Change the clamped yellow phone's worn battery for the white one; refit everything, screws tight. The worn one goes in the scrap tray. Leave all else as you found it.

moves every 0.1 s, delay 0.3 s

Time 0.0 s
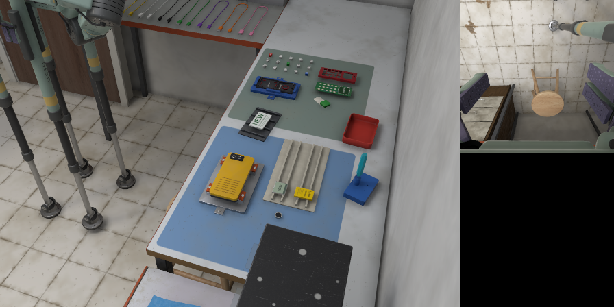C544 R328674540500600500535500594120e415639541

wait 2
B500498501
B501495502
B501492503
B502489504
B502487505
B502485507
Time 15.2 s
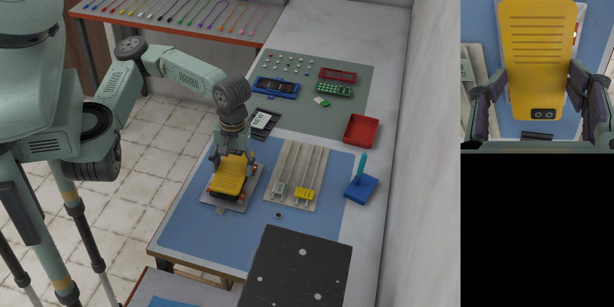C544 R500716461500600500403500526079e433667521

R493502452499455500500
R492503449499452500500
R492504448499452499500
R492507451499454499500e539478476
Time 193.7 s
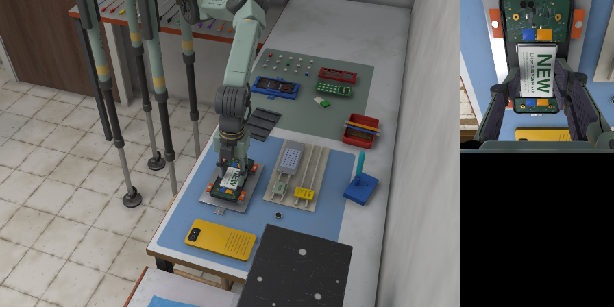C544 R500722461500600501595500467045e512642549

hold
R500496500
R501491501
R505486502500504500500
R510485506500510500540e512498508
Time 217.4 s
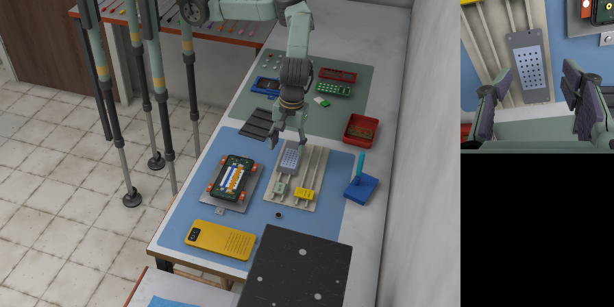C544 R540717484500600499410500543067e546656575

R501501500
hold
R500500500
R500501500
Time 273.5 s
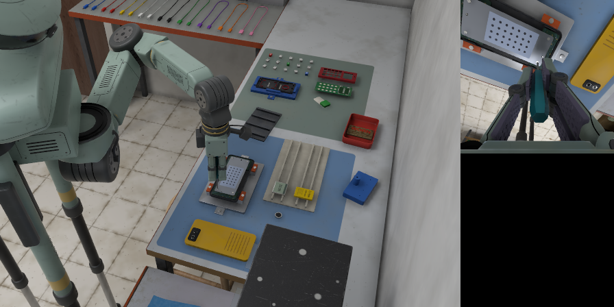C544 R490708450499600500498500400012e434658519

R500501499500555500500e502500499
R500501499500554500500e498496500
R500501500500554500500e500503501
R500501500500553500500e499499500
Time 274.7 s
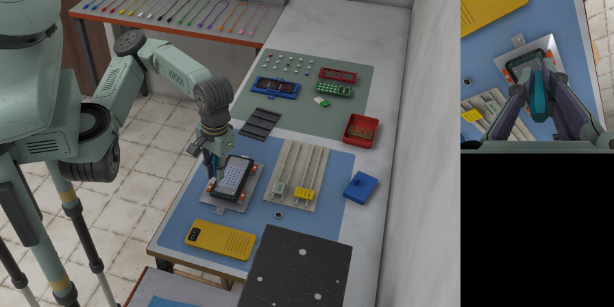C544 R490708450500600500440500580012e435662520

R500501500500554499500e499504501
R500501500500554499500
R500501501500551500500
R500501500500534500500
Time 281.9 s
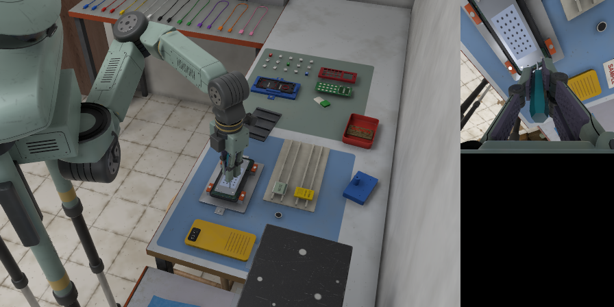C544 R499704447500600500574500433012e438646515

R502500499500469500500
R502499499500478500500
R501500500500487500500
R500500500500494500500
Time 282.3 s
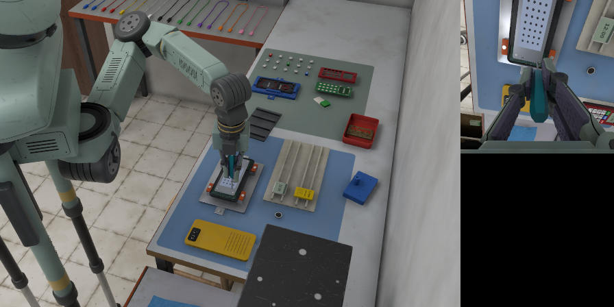C544 R500705447500600500600500494012e440646514

R500500500
hold
hold
R500503500
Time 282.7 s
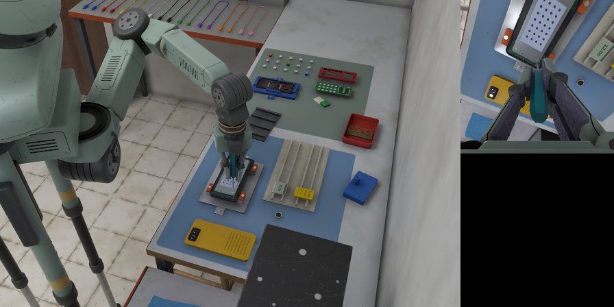C544 R500705447500600500599500517012e439644513

R500505500
R500506500e501506502
R500506500
R500505499
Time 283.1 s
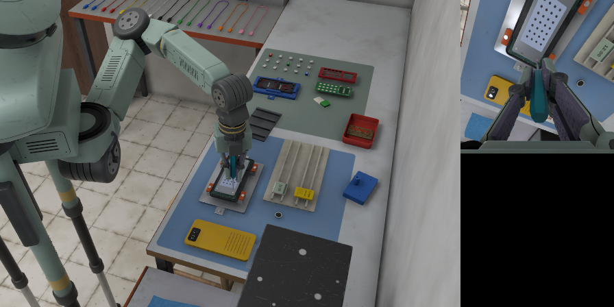C544 R500705447500600500599500517012e440644513

R500504499
R499502500
R498501502
R500501500
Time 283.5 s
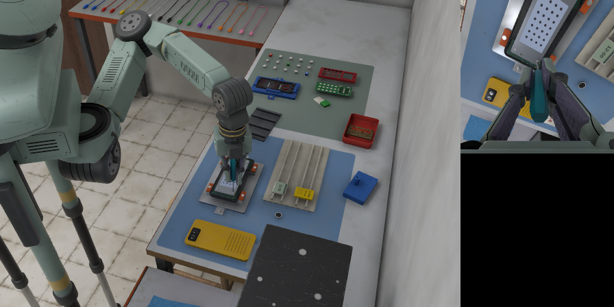C544 R500707446500600500599500517012e440645514

R502500499
R501500500
R499500502
R500500501
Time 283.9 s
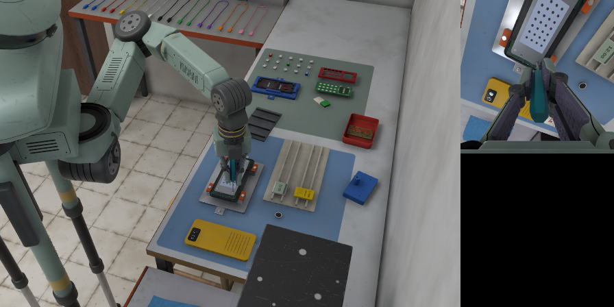C544 R500708447500600500599500517012e440646514

R502500499
R502500499
R500501500
hold
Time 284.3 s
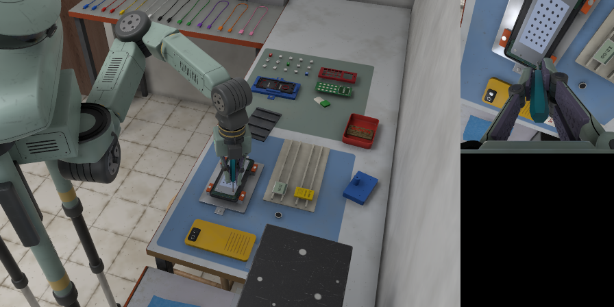C544 R500708447499600500599501517012e440646514

hold
R500501500
hold
R500501500500504500500
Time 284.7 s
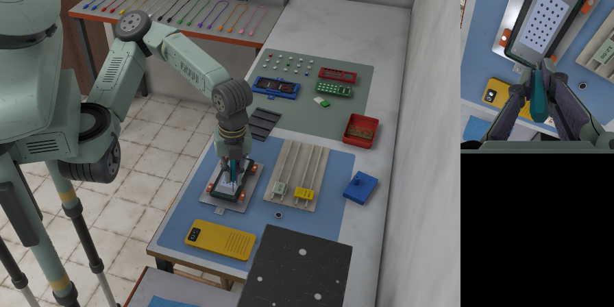C544 R500708447500600500599500517012e440646514

R500501500500522500500
R500501500500543500500
R501501500500553500500e509525506
R501501500500556500500
R501501500500555500500
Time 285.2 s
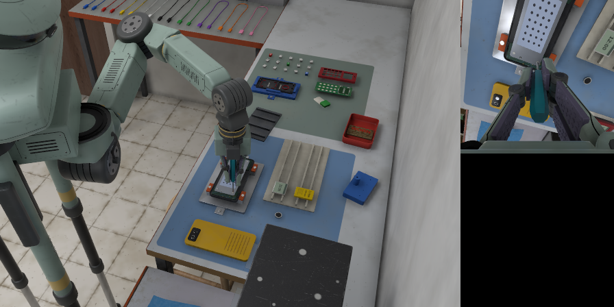C544 R500708447500600500600500496012e441647514

R500501500499556500500e508527504
R500501500499555500500e503516503
R500501500499556500500e501507501
R500501500500555500500e502504500
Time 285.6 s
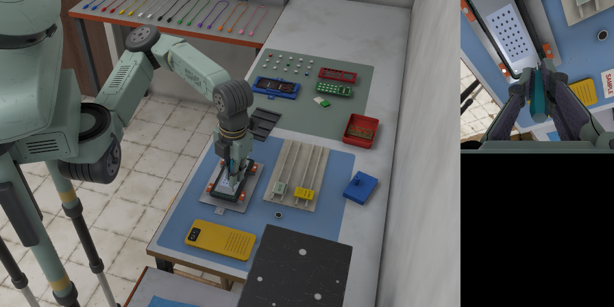C544 R501708447500600501566501425012e444657516

R501501500500556500500e500499500
R500501500500555500500
R500501499500555500500e500499500
R500501499500556500500e501501500
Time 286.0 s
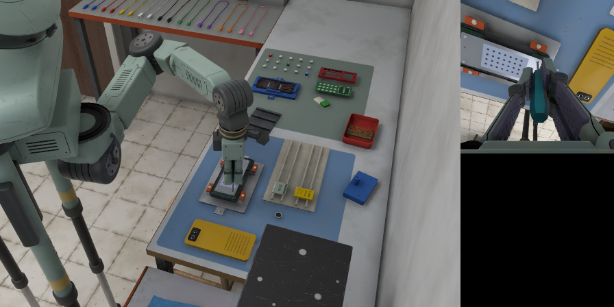C544 R501708447500600500481500402012e446661517

R500501499500555500500e499497500
R500501500500555500500e500501500
R500501500500556500500e500503501
R500501500500555500500e500500500
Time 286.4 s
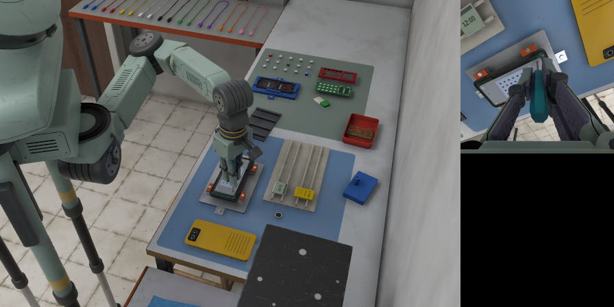C544 R501708446500600500417500445012e446661517

R500501500500556500500e500500500
R500501500500555500500e499496499
R500501500500556500500
R500501500500555500500e499498500
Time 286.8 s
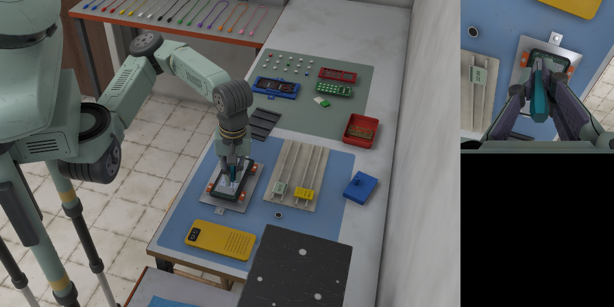C544 R501708446500600500401500512012e446661517

R500501500500555500500e500500500
R500501500500554500500e499500501
R500501500500556500500e500502501
R500501500500555499500e500503500
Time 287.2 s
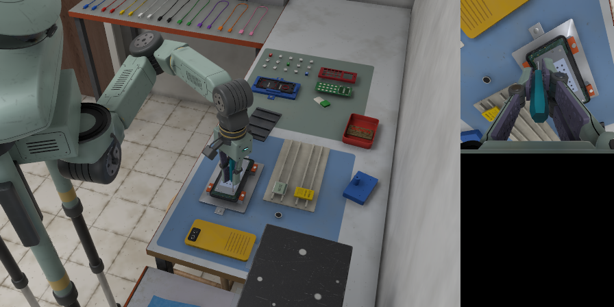C544 R501708446500600500441500581012e446661517

R500501500500556499500e499500500
R500501500500555500500
R500501500500551500500e504512501
R500501500500533500500
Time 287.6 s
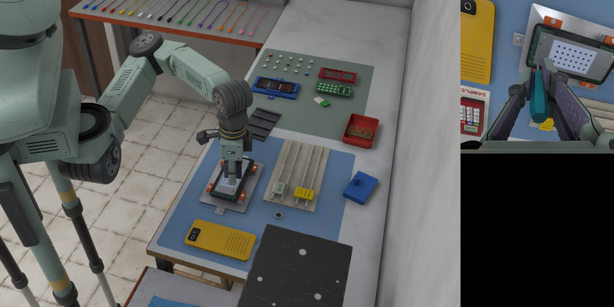C544 R500708446500600500517500598012e446662517

R500500500
R500497500500502500500
R500493500500497500500
R500494500500478500500
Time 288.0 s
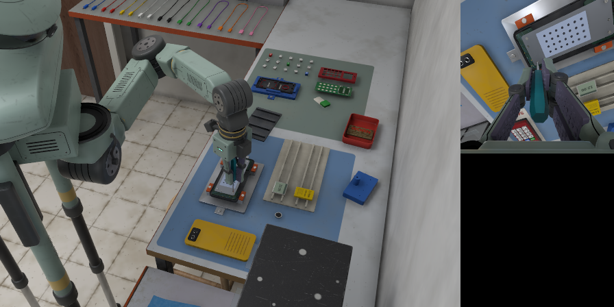C544 R500708446500600500569500572012e447664517

R500498500500458500500
R500500500500447500500
R500500500500446500500
R500500500500446500500
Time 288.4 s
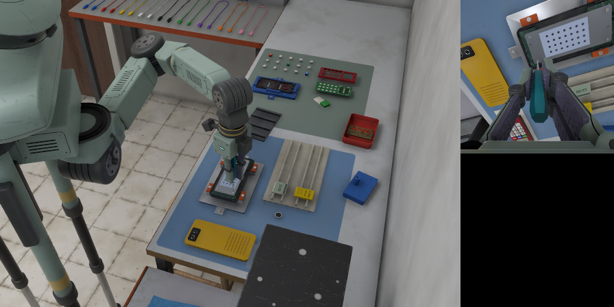C544 R500706446500600500553500585012e447662517

R501500500500447499500e493483497
R501500500500446499500
R500501499499446500500
R500500500499445500500e494487497
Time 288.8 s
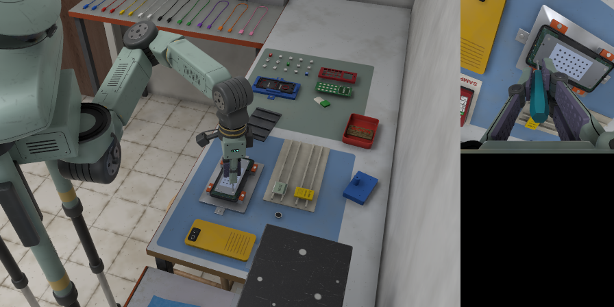C544 R500706446500600500478500597012e444654516

R500500500500446500500e498494499
R501500500500446500500e502504501
R501501500500446500500e500500500
R500500501500446500500e500503501
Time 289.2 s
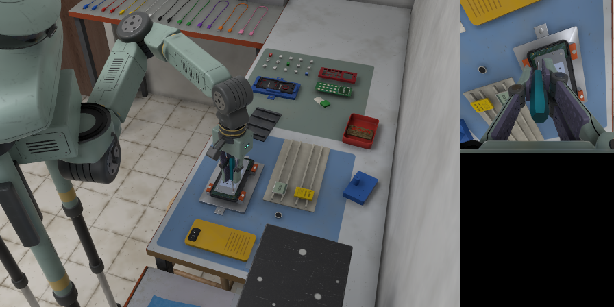C544 R501707446500600500415500553012e441647514

R500500501500446500500e499497499
R500500500500446500500e500502501
R500500500500446500500e499497499
R500500500500445500500e500502501
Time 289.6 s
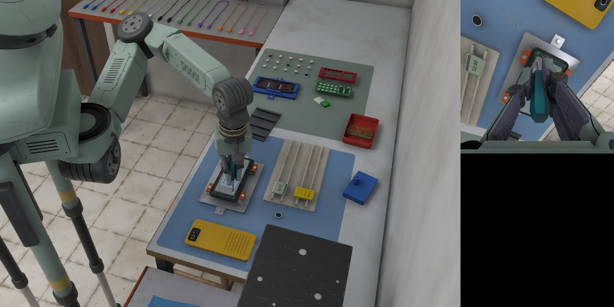C544 R501707446500600500406500467012e441647514

R500501501500446500500e499497499
R500501500500446500500e500502501
R500500500500445500500e500500500
R500500500500446500500e501503501
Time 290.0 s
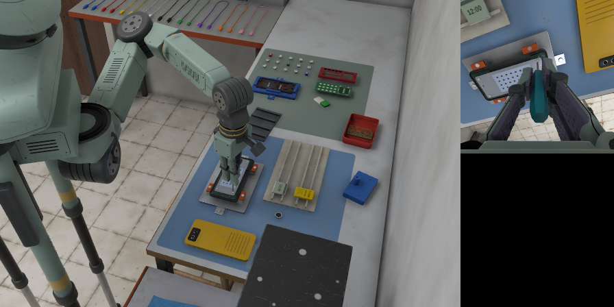C544 R501707447500600500456500410012e441646514

R499500501500446500500e499499500
R499500500500446500500e499501501
R499501500500450500500
R500502499500467500500
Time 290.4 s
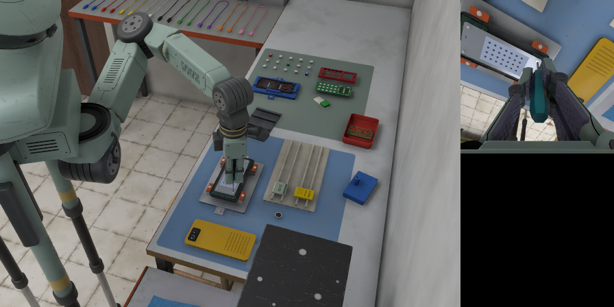C544 R501707447500600500524500403012e441647514

R499503500500487500500e499498499
R500502501
R500501502
R501501500
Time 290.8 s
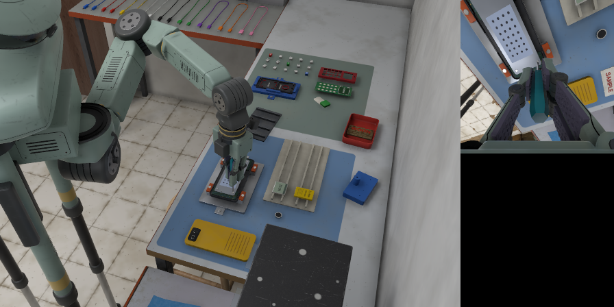C544 R500708447500600500574500432012e440645514

R501501498
R501501499
R501500502
R501500500
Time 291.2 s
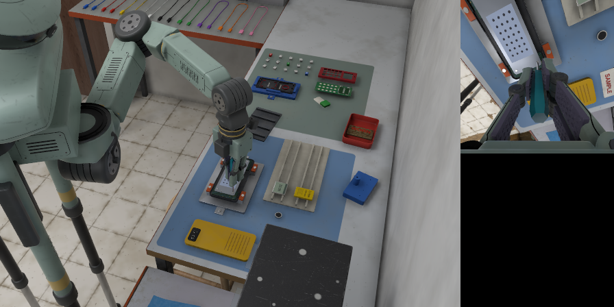C544 R501708447500600500574500432012e440645514

R501500498
hold
R500501500
hold
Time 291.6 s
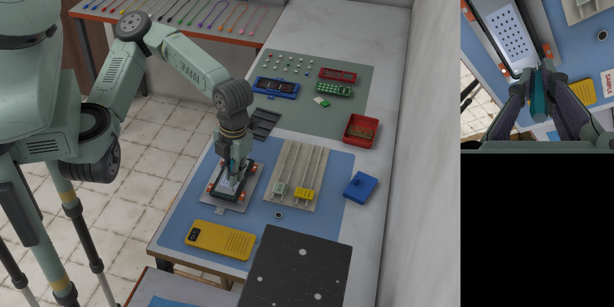C544 R501708447500600500574500432012e440646514

hold
hold
R500501500500522500500
R500501500500544500500
